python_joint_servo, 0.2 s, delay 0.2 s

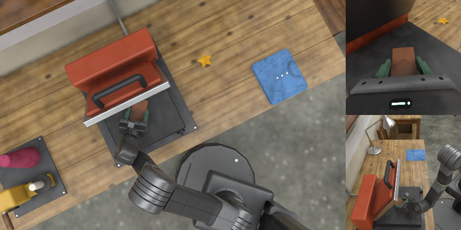R joints 12 55 102 -92 48 -30, 558 -272 89, 13 -79 -60, -99 -16 0, 69. Torso joints 531. Camera 364 -219 1281, 4 -7 -100, -95 -32 -1
arm.servo_j([0.207, 0.960, 1.779, -1.610, 0.845, -0.515])
arm.gripper.move(0.069)
torso.move(0.531)

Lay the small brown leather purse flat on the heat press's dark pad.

arm.servo_j([0.211, 0.964, 1.780, -1.622, 0.839, -0.500])
arm.gripper.move(0.088)
